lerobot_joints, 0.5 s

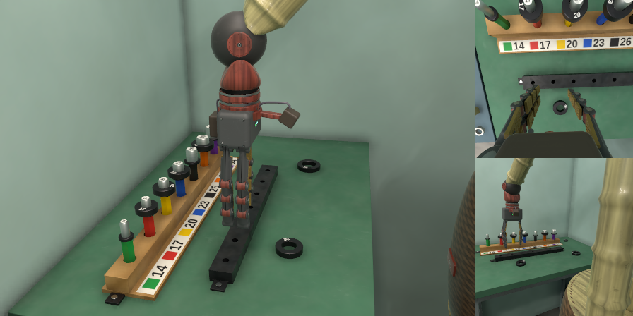R joints -16 17 27 91 0 43 16, 588 160 896, 1 0 -100, 0 -100 0, 64. Torso joints 166. Camera 419 789 1268, 24 -88 -40, -97 -25 -3
{"j1.pos": -16.0, "j2.pos": 17.1, "j3.pos": 27.2, "j4.pos": 91.1, "j5.pos": -0.2, "j6.pos": 43.5, "j7.pos": 16.0, "grip.pos": 48, "t1.pos": 166.4}

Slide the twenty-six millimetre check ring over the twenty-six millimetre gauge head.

{"j1.pos": -16.8, "j2.pos": 10.5, "j3.pos": 32.6, "j4.pos": 101.9, "j5.pos": -0.1, "j6.pos": 34.5, "j7.pos": 16.7, "grip.pos": 48, "t1.pos": 166.4}
